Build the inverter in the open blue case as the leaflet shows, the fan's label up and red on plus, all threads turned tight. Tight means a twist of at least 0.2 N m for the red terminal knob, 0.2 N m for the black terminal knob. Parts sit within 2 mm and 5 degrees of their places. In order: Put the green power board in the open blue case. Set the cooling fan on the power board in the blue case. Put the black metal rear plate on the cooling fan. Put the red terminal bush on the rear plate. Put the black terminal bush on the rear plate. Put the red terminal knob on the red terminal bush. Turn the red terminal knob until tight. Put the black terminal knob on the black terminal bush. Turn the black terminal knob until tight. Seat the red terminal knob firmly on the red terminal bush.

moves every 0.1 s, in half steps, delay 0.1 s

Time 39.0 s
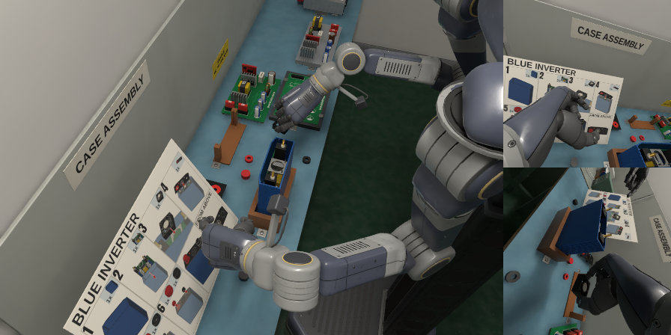C551 R524694447456585530444500417022t515521624i516571626m506545563r490542556l478542551e631665448 L489671357503565576600500496032t515486624i515421626m506456574r490460566l478461560e579672343

R492414442500484500500
R491430425500482500500
R491448411500482500500
R489472402500482500500
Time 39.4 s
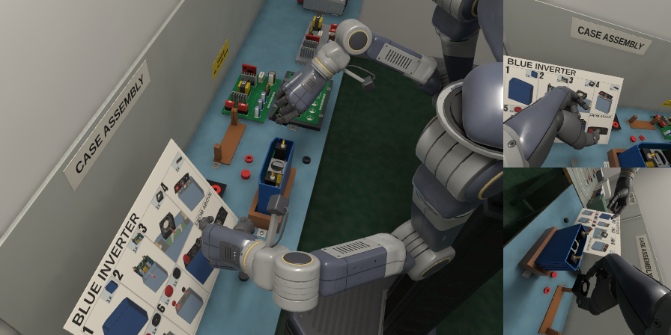C551 R521677432453585524455500411022t515521624i516571626m506545563r489542556l478542551e619670445 L489671357503565576600500496032t515486624i515421626m506456574r490460566l478461560e579672343

R487496400500482500500
R491524411500482500500
R494542428500484500500
R499550459497490500500
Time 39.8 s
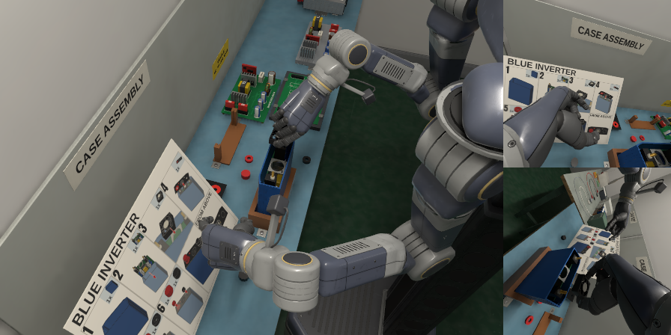C551 R518678412450585518467501406022t515521624i516571626m506545563r489542556l478542551e613671445 L489671357503565576600500496032t515486624i515421626m506456574r490460566l478461560e579672343

R501546487497496500500
R503528500499498501500
R503510503
hold
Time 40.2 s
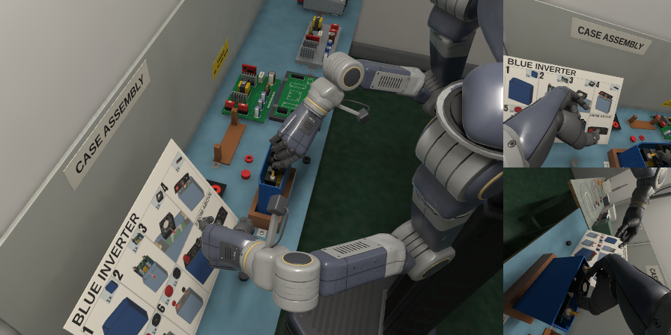C551 R518686409449585516470500405022t515521624i516571626m506545563r489542556l478542551e616670447 L489671357503565576600500496032t515486624i515421626m506456574r490460566l478461560e579672343

hold
hold
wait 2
R503496500
hold
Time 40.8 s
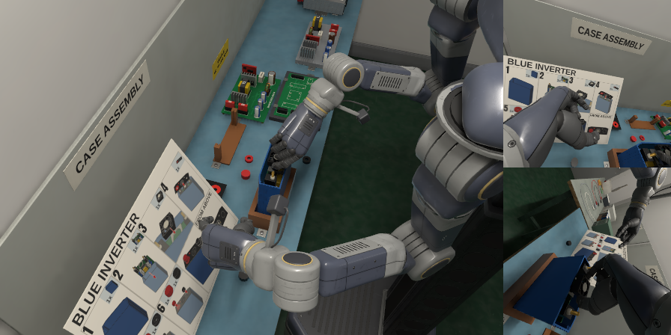C551 R518686409449585515470500405022t515521624i516571626m506545563r489542556l478542551e616670447 L489671357503565576600500496032t515486624i515421626m506456574r490460566l478461560e579672343

hold
hold
R501506499501500501500
R503510497500502503500
R504512498
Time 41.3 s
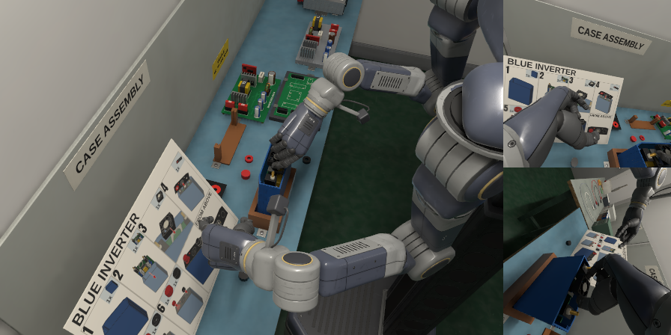C551 R518686408449584516470500405022t515521624i516571626m506545563r489542556l478542551e617670448 L489671357503565576600500496032t515486624i515421626m506456574r490460566l478461560e579672343

R503514500
R501514501
R503512500
R503506500
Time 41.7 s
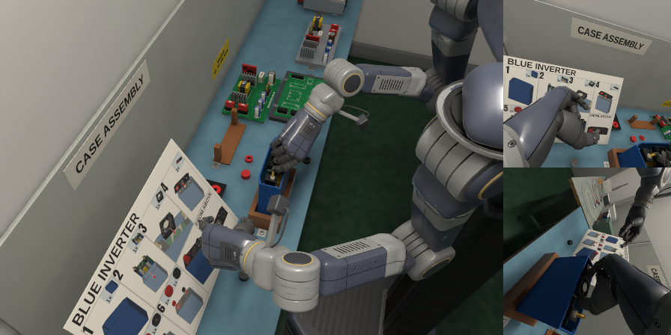C551 R518689408448584516470499405022t515521624i516571626m506545563r489542556l478542551e618670448 L489671357503565576600500496032t515486624i515421626m506456574r490460566l478461560e579672343

hold
Rt502515497r500501499
hold
Rt502511498i501489498r500501500
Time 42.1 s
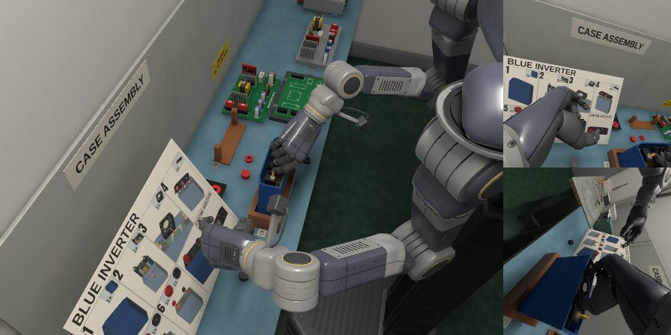C551 R518690408448584516470499405022t515521624i516571626m506545563r490543556l478542551e619669449 L489671357503565576600500496032t515486624i515421626m506456574r490460566l478461560e579672343

Rt500504499i500496499r500499500
Rt499499500i500501500
Rt499498500i500502500
Rt499497500i500503500
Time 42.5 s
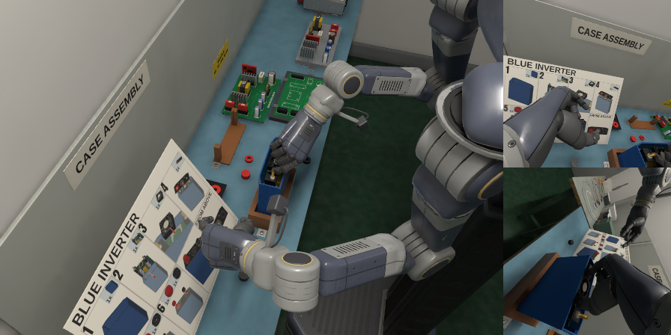C551 R518690408448584516470499405024t515519624i515572626m506545563r490542556l478542551e619669449 L489671357503565576600500496032t515486624i515421626m506456574r490460566l478461560e579672343

Rt500496500i500504500
Rt500497500m500500501r500500501
Rt500499500m500499505r500500503l500500503
R503496500t500501500i500501500m500498507r500499503l501498505
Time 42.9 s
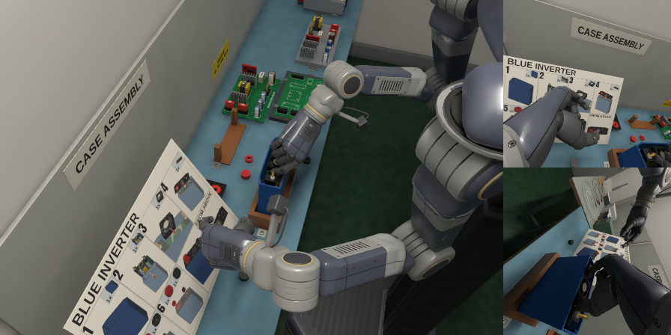C551 R518690408448584516470499405030t515516624i515576626m506545563r490542556l478542551e619669449 L489671357503565576600500496032t515486624i515421626m506456574r490460566l478461560e579672343

R503478500m500498508r500499506l501498506
R501458499m500500506
R500450500l500500502
R501452501m500501502r500500502l500500502
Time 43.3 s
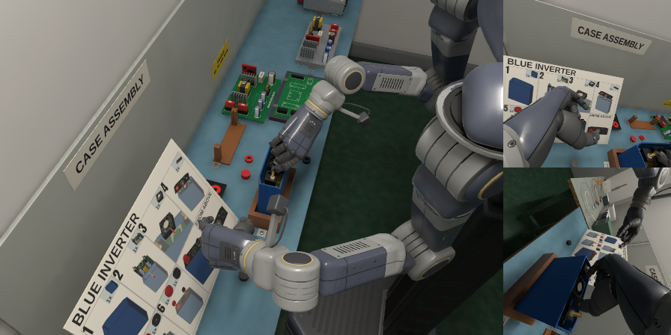C551 R518684408448584516470499405028t515517624i515577626m506543572r490541563l479540557e616670447 L489671357503565576600500496032t515486624i515421626m506456574r490460566l478461560e579672343

R503470500r500500502
R503490500m500500501r500500502
Rr500500502l500499501
hold
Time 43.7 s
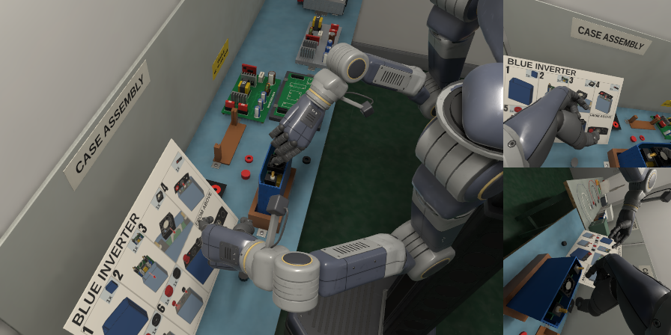C551 R518679408448584516470499405028t515517624i515577626m506544574r490540566l478539560e614671445 L489671357503565576600500496032t515486624i515421626m506456574r490460566l478461560e579672343

hold
Rt500497501i500505501m499500505l501500500
Rt500488502i503513502m499502521
Rt500478501i505523500m498522542
Rt500477498i506522498m500555544
Rt500483497i506515497m501553528
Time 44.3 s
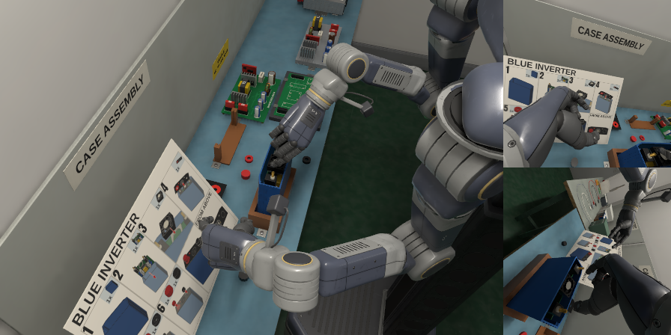C551 R518679408448584516469499405059t515500626i519595627m505553608r490541566l479539560e614671445 L489671357503565576600500496032t515486624i515421626m506456574r490460566l478461560e579672343

Rm502540508
Rm501518500
hold
R499500501t500503501i500496501m500495500
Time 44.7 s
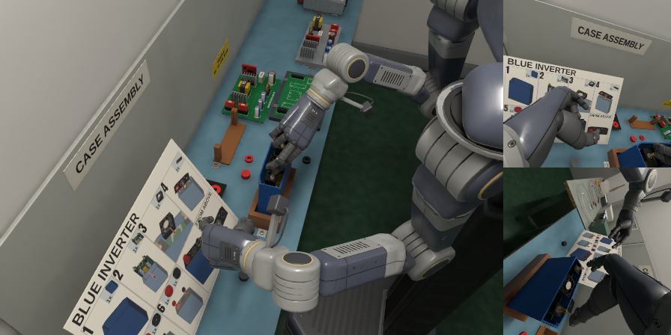C551 R518679408448584516470499405096t515488623i524605624m506605625r490541566l479539560e614671445 L489671357503565576600500496032t515486624i515421626m506456574r490460566l478461560e579672343

R482498511498500493500t500512501i500488501m500488500
R460500524496500486500t500515501i500487501m500488500
R440514535493500481500t500512500i500489500m500488500
R426532541493500478500t500508500i500497500m500495500
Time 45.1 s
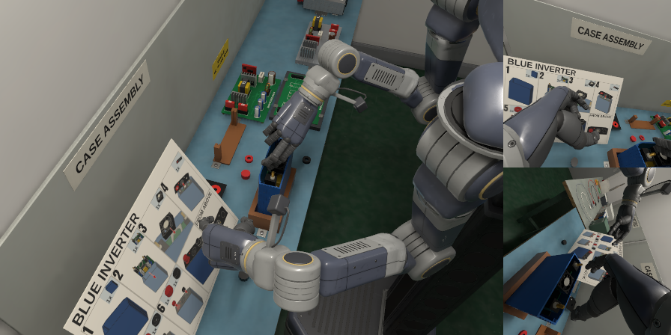C551 R512680412454588514470500405077t515501625i524593626m506594625r490541566l479539560e602672437 L489671357503565576600500496032t515486624i515421626m506456574r490460566l478461560e579672343

R420542541493500478500t500505500i500497500m500495500
R419546540493500478500i500497500m500497500e394482454
R418548534492500476500
R418550529492500476500t500501500i500501500m500499500
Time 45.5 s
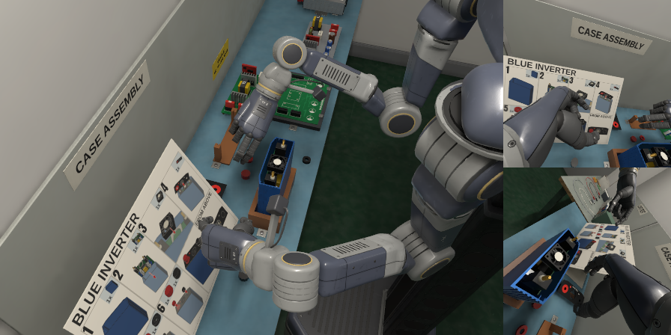C551 R495690420471595509470499405066t515507624i523588626m506587625r490541566l479539560e579669427 L489671357503565576600500496032t515486624i515421626m506456574r490460566l478461560e579672343

R416552525493500478500t500507500i500499500m500497500r500500499l500500499
R416550516493500478500t500501500i500501500m500499500r500499500l500499500
R424544502495500479500t500505500i500497500m500497500r500500499l500500499
R431538487495502482500t500496500i500498500m500501500r500500501l500500501
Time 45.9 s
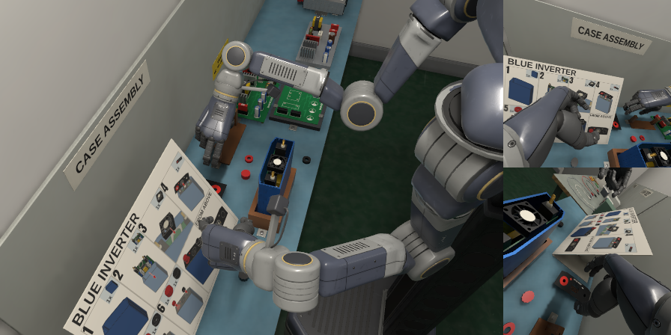C551 R479700425486599503470499405061t515511625i523588626m506585625r490540565l479539559e562661427 L489671357503565576600500496032t515486624i515421626m506456574r490460566l478461560e579672343

R449528476496502486500t500497500
R468514469497500489500
R487506475498500493500
R498502490l500500499
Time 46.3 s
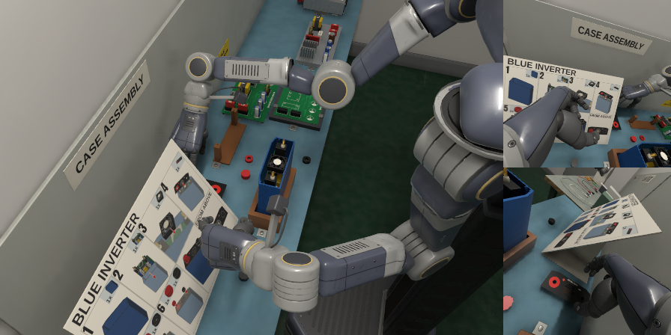C551 R467706419500600499470499405063t515508625i523586626m506586625r490540566l479539560e545648431 L489671357503565576600500496032t515486624i515421626m506456574r490460566l478461560e579672343

hold
hold
hold
hold
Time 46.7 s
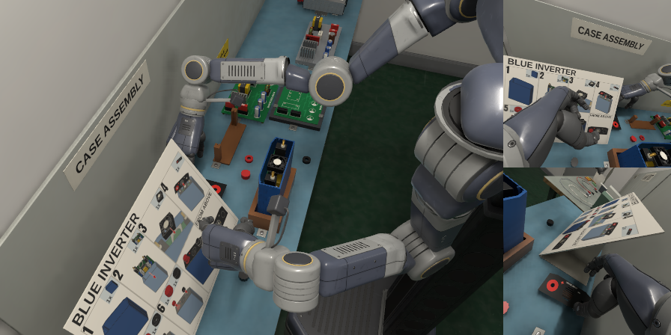C551 R467706419500600499469499405063t515508625i523586626m506586625r490540566l478539559e545648431 L489671357503565576600500496032t515486624i515421626m506456574r490460566l478461560e579672343

R503506500e497504497 L501506501e499506501
R503520500e497518497 L503520500e499522501
R503534500e497534500 L503534500e500536500
R501540501e499540501 L501542501e500542500
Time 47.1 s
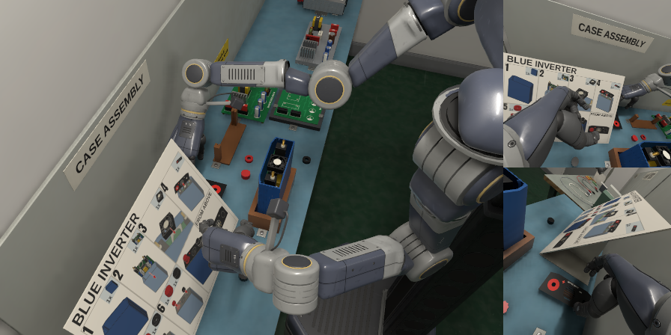C551 R467711419500600499469499405063t515508625i523586626m506586625r490540566l478539559e545652430 L489676357503565576600500496032t515486624i515421626m506456574r490460566l478461560e579676343

R501538501e497540500 L501538501e499542499
R503524500e497528500 L503524500e499530499
hold
R503498500
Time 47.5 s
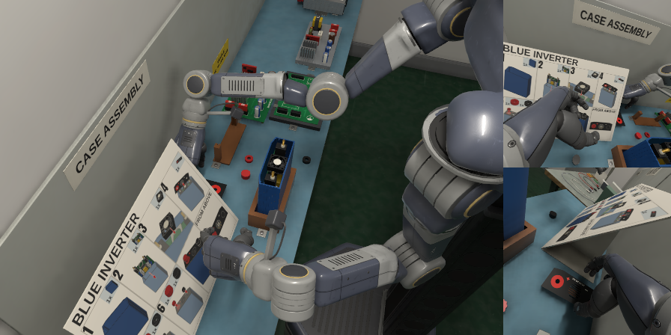C551 R467716419500600499469499405063t515508625i523586626m506586625r490540566l478539559e545658430 L489682357503564576600500496032t515486624i515421626m506456574r490460566l478461560e579682343

hold
hold
hold
R500518503
R500534503
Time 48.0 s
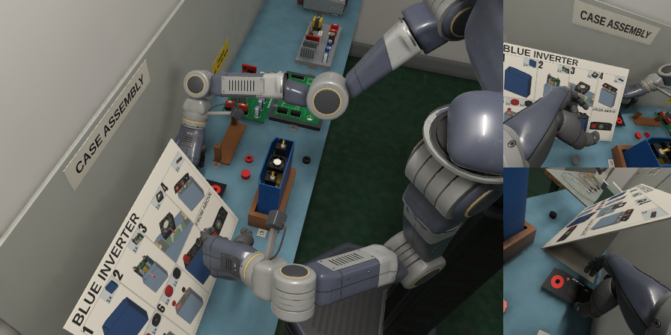C551 R466717419500600499469499405063t515508625i523586626m506586625r490540566l478539559e545658431 L489682357503565576600500496032t515486624i515421626m506456574r490460566l478461560e579682343

R501540501
R501536501499500501500t500501500i500498500m500498500
R503530500t501504500i500499500r500500499
R503520500t500501500i500499500r500500499
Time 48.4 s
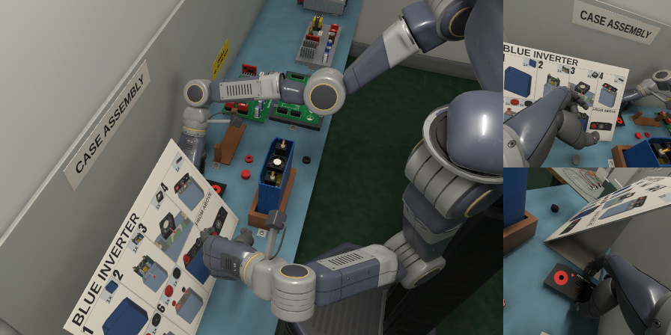C551 R466725419500600499469499405062t515508625i523585626m506585625r490540566l478539559e544656433 L489682357503565576600500496032t515486624i515421626m506456574r490460566l478461560e579682343

R503510500t500504500i500499500m500498500
Rt500499500m501500500r500500501
Rr500500501
Rm500501500
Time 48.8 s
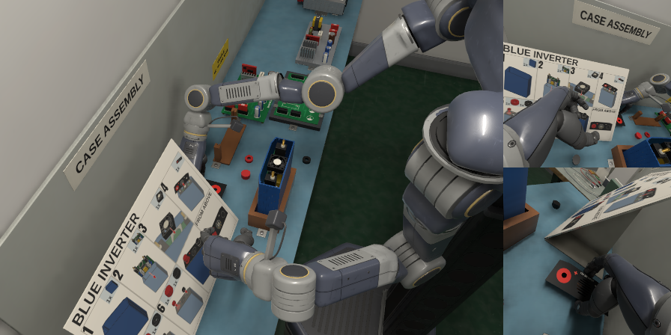C551 R466728419500600499469498405060t515510625i523584626m507584625r490540566l478539559e543656434 L489682357503565576600500496032t515486624i515421626m506456574r490460566l478461560e579682343

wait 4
R504496501501498501500
hold
R504498498501500499500
hold
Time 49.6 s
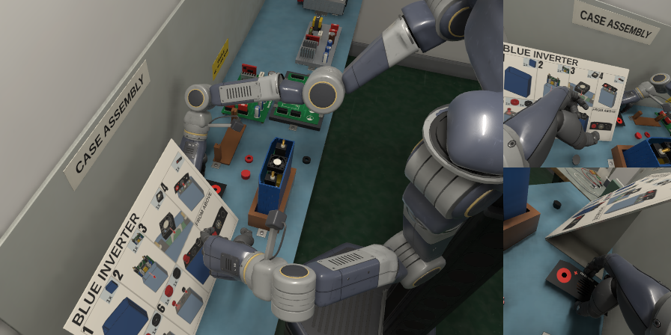C551 R466727419499600499470499405060t515509625i523584626m506584625r490540566l478539559e544656433 L489682357503565576600500496032t515486624i515421626m506456574r490460566l478461560e579682343

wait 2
Rt500502500m500499500r500500499
Rt500506500i500498500m500497500r500500497l501500498
Rt500505500i500496500m500495500r500500499l501500500
Rr500500501
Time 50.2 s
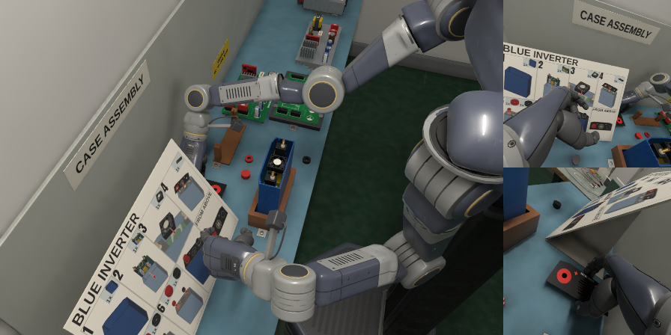C551 R466727419500600500470500405056t515512625i523583626m506583625r490540565l479539558e543656433 L489682357503565576600500496032t515486624i515421626m506456574r490460566l478461560e579682343

Ri500500499m500499500
Rt500506499i500499499m500498499r500500499l500500499
Ri500499500r500500497l500500497
Ri500497500m500497499
Rm500496500r500500497l500500497
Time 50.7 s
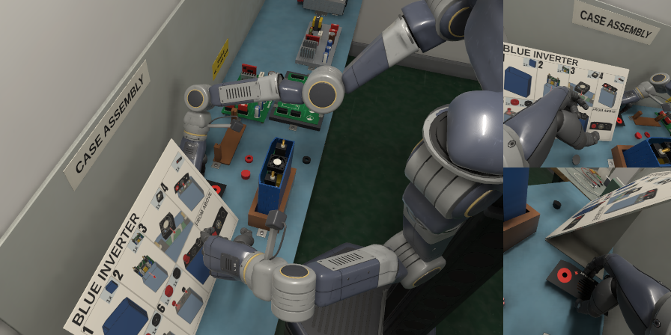C551 R466727419500600500470500405053t515514624i523582625m506582625r490540564l479539557e543656433 L489682357503565576600500496032t515486624i515421626m506456574r490460566l478461560e579682343

Rr500500497l500501498
Rt500506500
hold
R503494503r500501498l500501499
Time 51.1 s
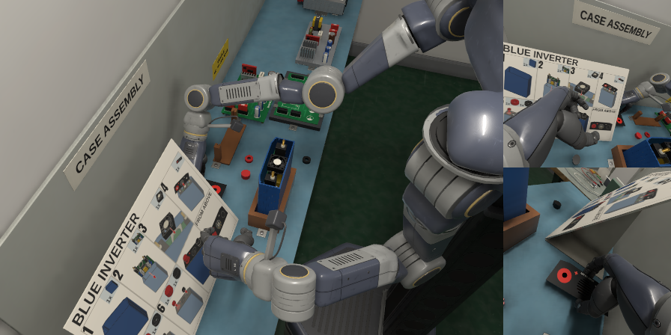C551 R466727419500600500470500405053t515514624i524582625m506581626r490540561l479540555e543656433 L489682357503565576600500496032t515486624i515421626m506456574r490460566l478461560e579682343

R503490503
R503488500
R504490498
R503494500
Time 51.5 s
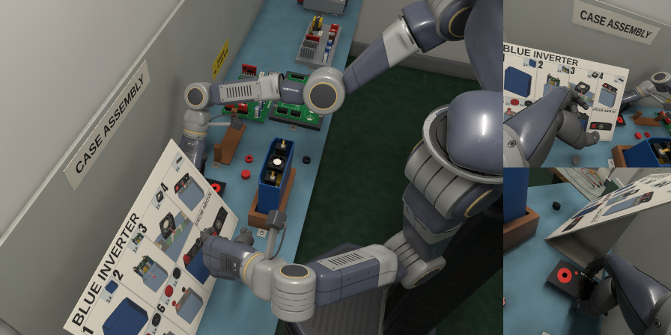C551 R467726419500600500470500405053t515514624i524582625m506581626r490541559l478541554e544657433 L489682357503565576600500496032t515486624i515421626m506456574r490460566l478461560e579682343

hold
hold
hold
R503492500 L501494501
R503478500e500482500 L503480500e500482500
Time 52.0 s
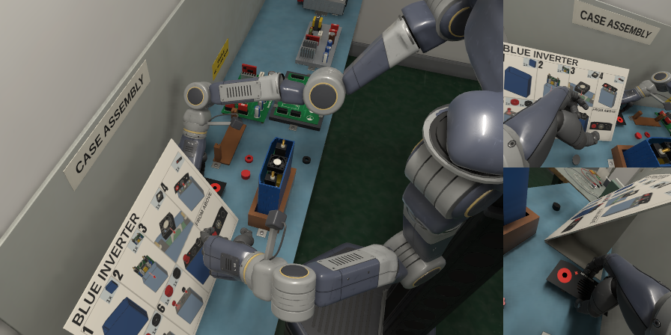C551 R466725419500600500470500405053t515514624i524582625m506581626r490541559l478541554e544657433 L489682357503565576600500496032t515486624i515421626m506456574r490460566l478461560e578682343

R504464501e499462501 L503464500e500464500
R504456501e497452503 L503456500e500456500
R504462501e497456503 L503462503e501460499
R503472500e496468502 L503472503e501470499
